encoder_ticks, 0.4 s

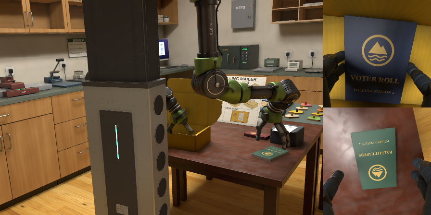R joints 44 -6 92 39 -95 73, 369 -399 64, 5 -2 -100, -46 -89 0, 118, tips 0 -68 146, 12 67 147, -12 66 147. L joints -24 -10 88 40 -61 91, 386 26 21, 16 -1 -99, -8 -100 0, 99, tips 0 58 145, 12 -59 147, -12 -59 146. Torso joints 764. Base. Camera -937 -557 501, 87 45 -21, 45 -89 -4
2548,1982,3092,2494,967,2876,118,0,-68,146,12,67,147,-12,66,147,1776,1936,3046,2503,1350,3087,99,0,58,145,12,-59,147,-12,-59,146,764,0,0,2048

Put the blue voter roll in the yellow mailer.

2543,2005,2997,2490,1018,2825,109,0,-64,146,12,63,147,-12,62,147,1778,1935,3045,2507,1352,3083,99,0,59,145,12,-60,147,-12,-60,146,764,0,0,2048
